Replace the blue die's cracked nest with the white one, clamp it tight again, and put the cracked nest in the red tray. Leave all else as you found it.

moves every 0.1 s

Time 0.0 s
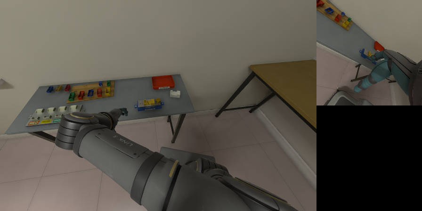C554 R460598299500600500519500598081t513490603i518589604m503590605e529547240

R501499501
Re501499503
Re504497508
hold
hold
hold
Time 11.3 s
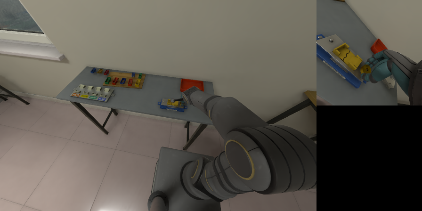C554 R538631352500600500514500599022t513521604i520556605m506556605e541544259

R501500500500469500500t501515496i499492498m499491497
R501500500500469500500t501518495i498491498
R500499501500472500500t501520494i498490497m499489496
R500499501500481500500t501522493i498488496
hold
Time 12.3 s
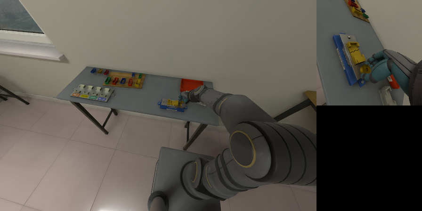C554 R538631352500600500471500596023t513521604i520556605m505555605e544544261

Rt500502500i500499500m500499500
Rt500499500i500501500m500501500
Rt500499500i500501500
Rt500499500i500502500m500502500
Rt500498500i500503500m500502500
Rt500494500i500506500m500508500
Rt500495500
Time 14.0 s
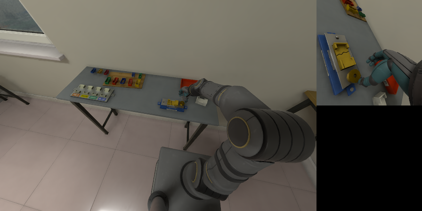C554 R539630362500600500471500596049t511507604i520568606m505569606e546545268

R478500510
R476500496t503505500
R480501485t507503500
R490501476t508499501
R503501475t506496501
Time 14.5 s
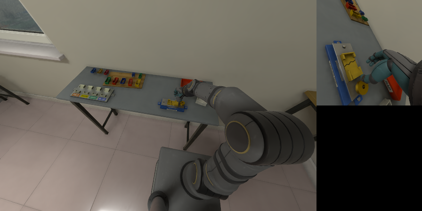C554 R532630359500600500471500596038t514518604i520568606m505569606e545545267

R516501480t504492501
R523501490t500492500
R525500504t497492500
R520500515t495494500
R510500523t494498500
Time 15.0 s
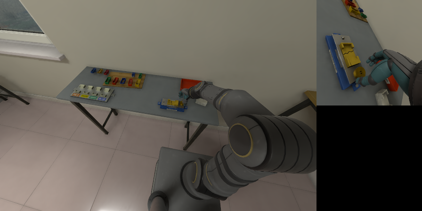C554 R540630358500600500471500596052t516504605i520568606m505569606e545545265

R498500524t494502500
R485500519t496505500
R477500509t499507500
R475500496t502508500
R480500484t507506501
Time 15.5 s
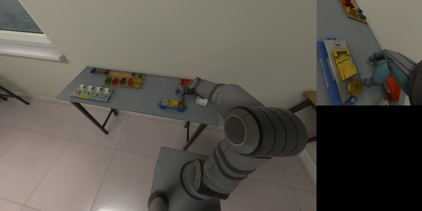C554 R534630363500600500470500595041t504515603i520568606m505569606e546546270

R490500476t511501501
R504501474t510495501
R516501480t507490501
R524502490t502488501
R525501505t498489501
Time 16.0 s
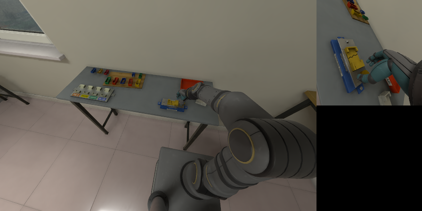C554 R537630355500600500471500596045t520511604i520568606m505569606e545544263

R521500516t495492500
R509500524t494496500
R496500524t494502500
R483500517t495505500
R476499507t498508500
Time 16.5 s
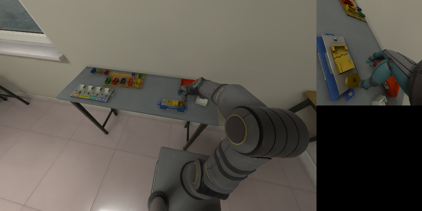C554 R538630363500600500471500596053t506503604i520568606m505569606e546546270

R475500494t503509501
R480500483t508507501
R491500475t512501501
R505500474t510495501
R518500481t506490501
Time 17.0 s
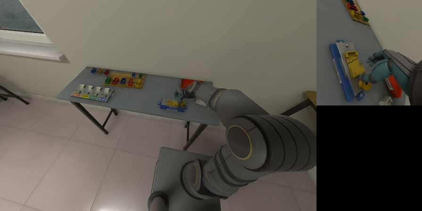C554 R533629357500600500471500596039t517517604i520568606m505569606e545545265

R525500492t501490501
R525500505t498491501
R519500516t495494500
R507500524t493498500
R495500524t493502500
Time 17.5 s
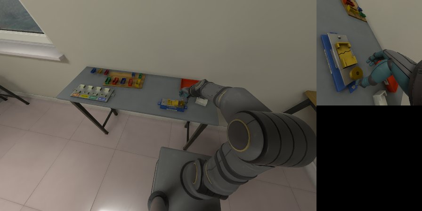C554 R540629361500600500471500596054t514502604i520568606m505569606e546545267

R483500517t495506500
R476500506t499508500
R476500492t502506500
R481500482t506503500
R494501475t506498500
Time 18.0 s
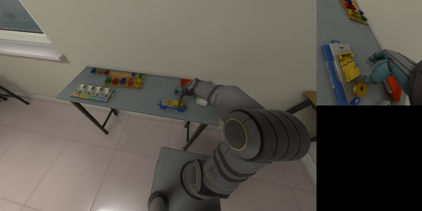C554 R532629360500600500471500596038t512518604i520568606m505569606e545545268

R507501475t505494501
R519500482t501492501
R524500494t499493501
R524500507t496495500
R518500518
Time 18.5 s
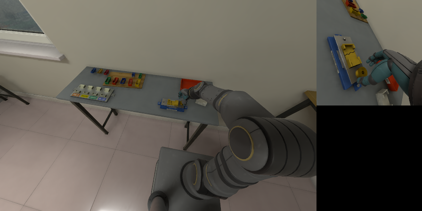C554 R539629357500600500471500596049t514507605i520568606m505569606e545544264

R505500523t497500500
R493500523t498502500
R482499515
R476499505t501504500
R477500491t503503500
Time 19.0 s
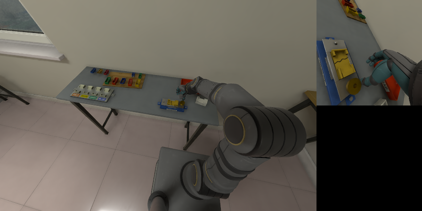C554 R535629363500600500470500596044t508512604i520568606m505569606e545546270

R483501481t506500500
R496501475
R507500475t501498501i500496500m500496500
R513501481t498502500i500498500m500498499
R514502487t498508499i500497500m500496499
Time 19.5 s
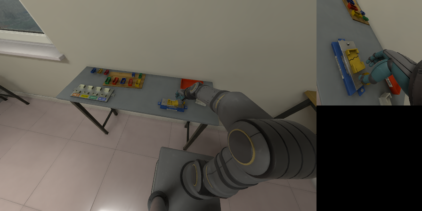C554 R534629355500600500471500596039t515514605i520566606m505566605e544544263

R514503491t498512498i499496499m500496498
R514503493m500496499
Rt496497501i500499500m500500501
hold
Rt497493501
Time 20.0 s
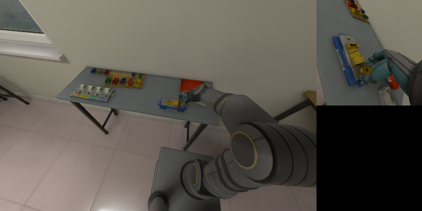C554 R538630352500600500471500596036t513516605i520564605m505564605e544544261

Rt499503500i500497500m500496500
R501500500t500506500i500495500m500495500
Ri500495500m500495500
Rt501506500i500495500m500495500
Rt501501500i500495500m500495500
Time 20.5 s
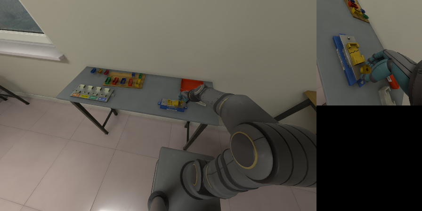C554 R538630352500600500471500596026t512520605i520558605m505558605e544544261

Ri500495500m500495500
Rt500505499i500499500m500499500
Rt500511498i500499499m500499499
Rt501515497i499497499m500497498
Ri499495499m500495498
Rt501513497i499494499m500494498
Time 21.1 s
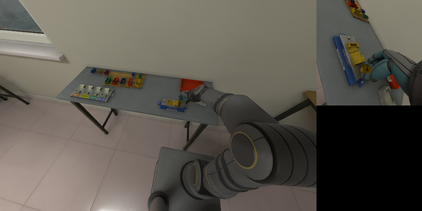C554 R538630352500600500471500596023t513521605i520557605m505557605e544544261

R501497501
R501496501
hold
hold
hold
R500495500
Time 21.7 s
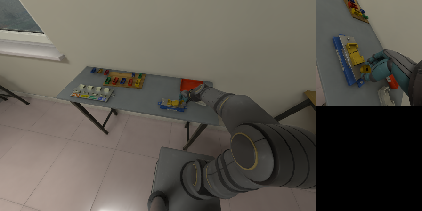C554 R538629352500600500471500596023t513521605i520557606m505557605e544544260

R501489500
R502480499500499500500
R506475498500497500500
R515478493500491500500
R526487487500485500500
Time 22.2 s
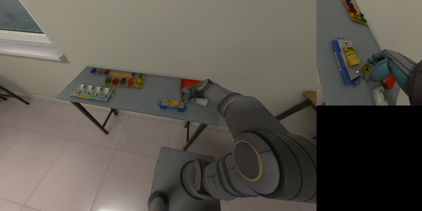C554 R540622351500600500467500594023t513521605i520557606m505557605e544544256

R533498483500480500500
R536506481500479500500
R536512481500478500500
R536516481500479500500
R531524484499481500500
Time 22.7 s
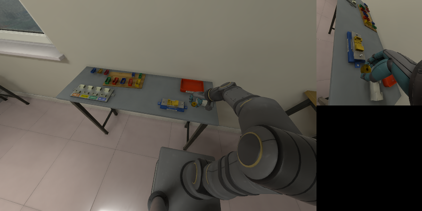C554 R554624343500600501440500580023t513521605i520557606m505557605e546544259

R526533487499485500500
R516535492499490500500
R508531496
R502521499
R500514500
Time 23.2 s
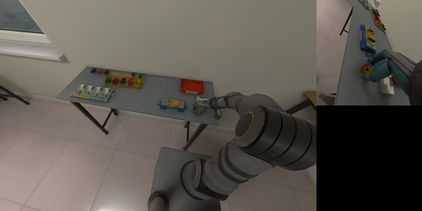C554 R561637340500600500429500571023t513521605i520557606m505557605e550546268

hold
hold
hold
R500501500t500509498i499496499m500496499
Rt500503500i500499500m500499500
Rt500499500i500501500m500501500
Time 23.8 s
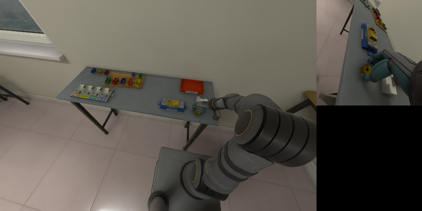C554 R561639340500600500429500571024t512520605i520557606m505557606e551546269

Rt500499500m500501500
Rt500498500i500502500m500502500
Rt500498500i500503500m500503500
Rt501494500i500506500m500506500
Ri500506500
Ri500504500
Rt500499500
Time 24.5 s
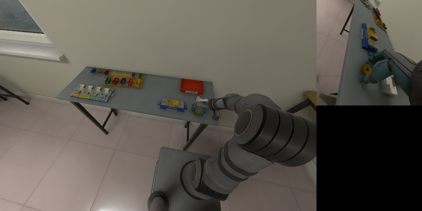C554 R561639340500600500429500571038t513514605i520565606m505564606e551546269

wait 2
R501498500
R501493500
R500485501t500499500i500501500m500502500
R496471502500498500500t500493500i500507500m500507500
R489460505500495500500t500488500i500512500m500512500
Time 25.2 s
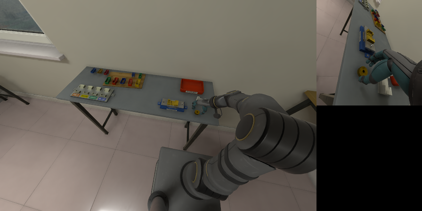C554 R560633340500600500429500570046t513510605i520569606m505569606e550545267

R475462511500489500500t500484500i500516500m500516500
R461472516500482500500t500486499i500513499m500514499
R451484521500478500500i500508499
R448490522500476500500
R448492522500476501500m500501500
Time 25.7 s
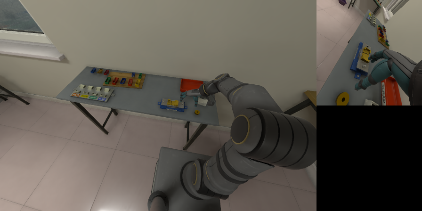C554 R543623347501600500412501547077t513495604i520584605m505584605e548545267

R448494521500476501500
R451502520500477501500e492509531
R456513518500480500500
R470522513500487500500
R485526507
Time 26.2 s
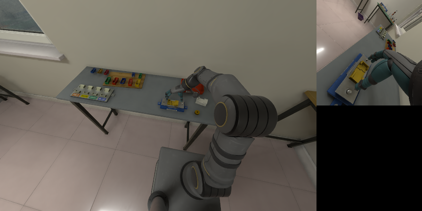C554 R524626355501600499402501520077t513494604i520584605m505585605e545549280

R497524502501498501500
R501519500
R501511499
hold
hold
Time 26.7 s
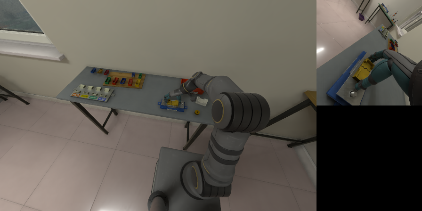C554 R523633355500600500402500519077t513494604i520584605m505584605e545551284

Rt500503500i500496500m500497500
Rt500505500i500494500m500494500
Rt500505500i500494500
Rt500505500i500494500m500495500
Rt500503500i500499500m500495500
Rt499500500m500495500
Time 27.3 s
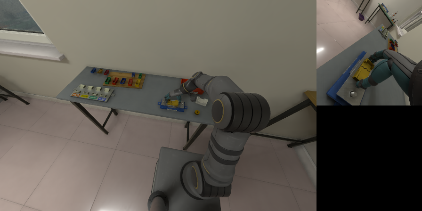C554 R523633355500600500402500519067t513499604i520578605m505577605e545551283

Rt500505500i500496500m500498500
Rt500513501i499492501m500495500
Rt501521500i499489501m500492500
Rt501522500i499489501m500491500
Ri499488500m500490499
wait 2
R501495501
R501490501
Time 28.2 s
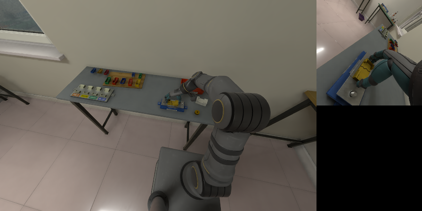C554 R524632355500600500402500519064t512501605i520577605m505577605e545551283

R501484501
R501480500
R501475500
R499472502
R494472514
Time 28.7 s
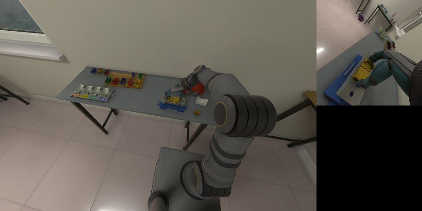C554 R523623356500600500402500519064t512501605i520577605m505577605e545549281

R487476529
R481488544
R477500553
R475509556
R475514556
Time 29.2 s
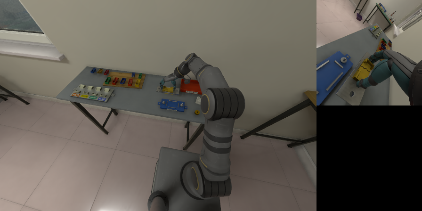C554 R514620375500600499402500519064t513501605i520577605m505577605e543558294

R478523550
R482532541
R489535525
R495532511
R500523503
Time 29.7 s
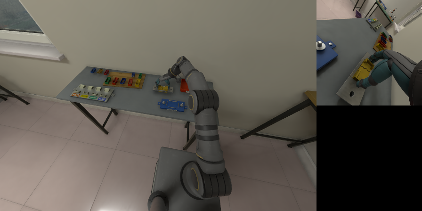C554 R508633388500600500402500519064t513501605i520577605m505577605e540574309

R501515500
Rt502522499
hold
hold
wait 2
R501500500t501511501i500494501m500495500
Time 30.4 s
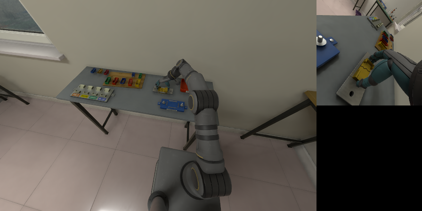C554 R508636389500600500402500519065t513500605i520577606m505577605e540575310

Rt499500500i500499500m500499500
Rt500499500i500501500m500501500
Rt500499500i500502500m500502500
Rt500499500i500502500m500502500
Rt500498500i500503500m500503500
Rt500497500m500503500
Rt500498500i500503500m500503500
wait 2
R500496499
R500491499
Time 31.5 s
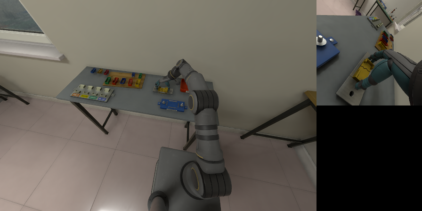C554 R508636389500600500402500519075t513496604i520583605m506582605e540575310

R500480499t500495499i500505499m500506500
R501467500t500494499i500506499m500507500
R509459498500501500500
R523459492500502500500
R538469485500504500500e510475481
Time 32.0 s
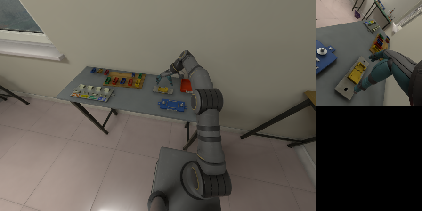C554 R513622387500600500402500521081t513490603i521589604m506589605e541571307

R550483480500506500500
R556494478500507500500
R559500478500507500500
R559501477499506500500
R559502477499506500500
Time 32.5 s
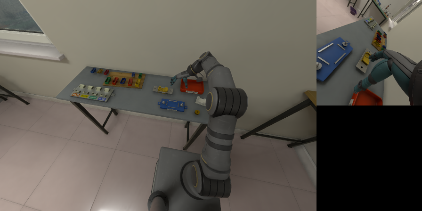C554 R537619378500600500405500530081t513490603i520589604m506589605e548560298

R559501477499506500500
R559501477500507500500
R559501477500507499500
R559502477500507499500
R555506479499506500500
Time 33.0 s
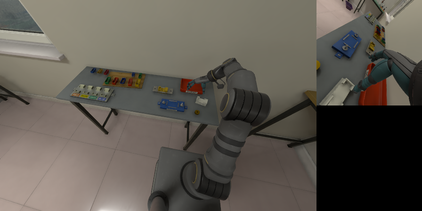C554 R562620368500600501408500540081t513490603i520589604m506589605e555556291

R548512482499505500500
R535518487
R521519492500502500500
R509514497
R503508499
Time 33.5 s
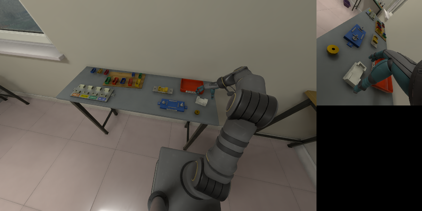C554 R574627363499600500410499544081t513490603i520589604m506589605e560557291

hold
hold
Rt500502500i499499500m500499500
Rt500508502i499496501m500496500
Rt500504501i500497501m500499500
Rt500499500i500500501m500499500
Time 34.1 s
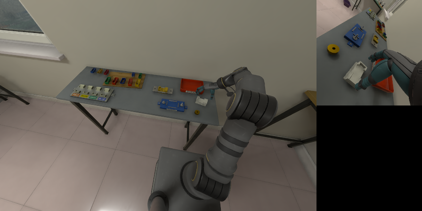C554 R574627363500600500410500544080t513494605i520586605m506587605e560557291

hold
hold
hold
R500505500
R500511499
R499518499500499500500
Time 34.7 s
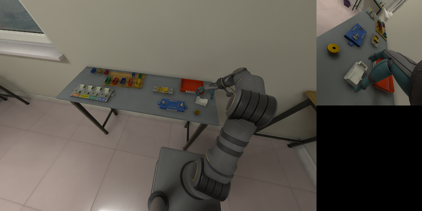C554 R574629363500600500410500543081t513491604i520585606m506587605e560558291

R500522499e499504507
R500520499
R500516499
hold
R500504500
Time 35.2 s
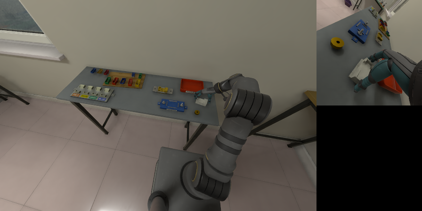C554 R574636363500600500410500543081t513491604i520585606m506587605e560559293

hold
Rt500503501i500499500m500497500
Rt500505501i500497500m500495500
Ri500498500m500495500
Rt500505500i500501499m500495500
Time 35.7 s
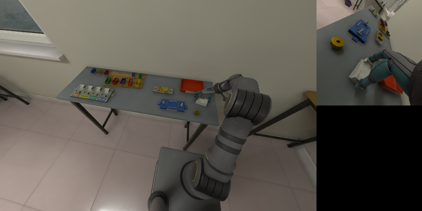C554 R574637363500600500410500543073t513496605i519580607m505583605e560559294

Rt500504500m500495500
Rt500499500i501507498m500495500
Rm500495500
Rm500495500
Rm500495500
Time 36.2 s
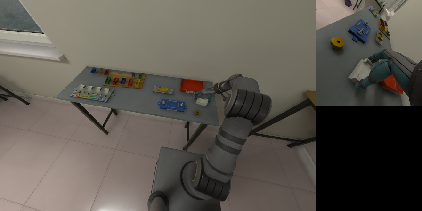C554 R574637363500600500410500543072t513495605i520584606m505576605e560559294

Rt500502500m500499500
Rt500508501i500499500m500498500
Rt500514502i500497501m500496500
Rt500514502i500496501m500493499
Rt500512501m500492499
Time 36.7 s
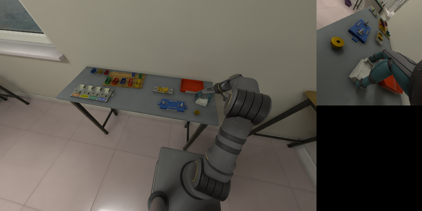C554 R574637363500600500410500543067t513500605i520581607m505577605e560559293

Rt499510501m500490499
Ri500499500
hold
hold
R501498500t500512501i500498501m500489499
R501497500
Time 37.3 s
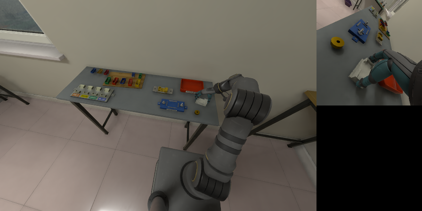C554 R574637363500600500410500543066t513500606i520580607m505577605e560559293

R500495500t499513501m500488499
R500495500
hold
hold
hold
R500494500
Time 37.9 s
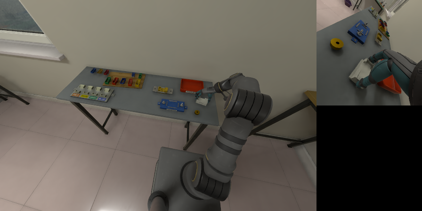C554 R574635363500600500410500543066t513499605i520579607m505576605e560559293

R500486500
R500472500
R498462500
R486459498500498500500
R470463495500496500500
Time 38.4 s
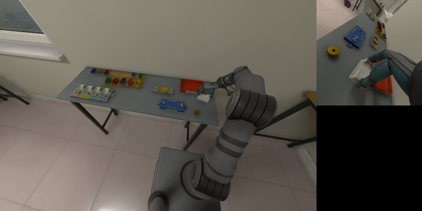C554 R572624363500600500409500542066t513499605i520579607m505576605e559556290

R454475493500493500500
R444487492500492500500
R439496491499491500500
R438499491499491500500
R438499490500491500500
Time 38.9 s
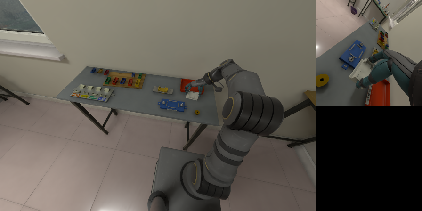C554 R549618359500600500405500532066t512499605i520579607m505576605e551550282

R439499490500491500500
R440504491500492501500
R445512492500493501500
R463524495500495501500
R482531497
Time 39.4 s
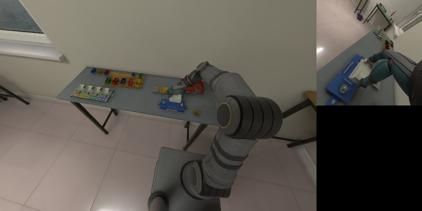C554 R525621356500600500402500521066t512499605i520579607m505576605e546549279

R495528499
R500520500
R501511500
R501507500
hold
